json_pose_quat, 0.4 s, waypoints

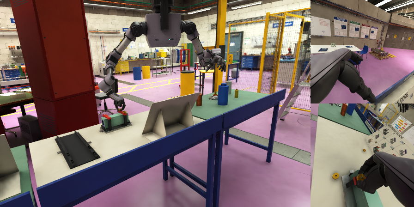R 237 -404 126, -1 -1 -100, 25 97 -1, 17, tips 14 29 124, 22 61 125, 5 62 125, -11 40 60, -27 38 54. L 459 262 427, 40 -63 -66, -92 -32 -24, 96, tips 15 12 123, 26 -105 124, 5 -106 125, -16 -106 122, -40 -102 103. Base. Camera 1669 -280 569, -95 11 -28, 12 99 -4
{"right": {"position": [0.237, -0.404, 0.126], "rotation": [0.006, -0.124, -0.992, 0.004], "gripper": 0.017, "thumb": [0.014, 0.029, 0.124], "index": [0.022, 0.061, 0.125], "middle": [0.005, 0.062, 0.125], "ring": [-0.011, 0.040, 0.060], "little": [-0.027, 0.038, 0.054]}, "left": {"position": [0.459, 0.262, 0.427], "rotation": [0.138, 0.715, -0.566, 0.386], "gripper": 0.096, "thumb": [0.015, 0.012, 0.123], "index": [0.026, -0.105, 0.124], "middle": [0.005, -0.106, 0.125], "ring": [-0.016, -0.106, 0.122], "little": [-0.040, -0.102, 0.103]}, "base": [0.000, 0.000, 0.000]}

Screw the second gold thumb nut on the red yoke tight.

{"right": {"rotation": [0.004, -0.521, -0.853, 0.001], "gripper": 0.002, "thumb": [0.019, 0.062, 0.109], "index": [0.021, 0.043, 0.118], "middle": [0.005, 0.046, 0.117], "ring": [-0.012, 0.042, 0.056], "little": [-0.027, 0.039, 0.052]}, "left": {"rotation": [0.137, 0.715, -0.566, 0.387]}}
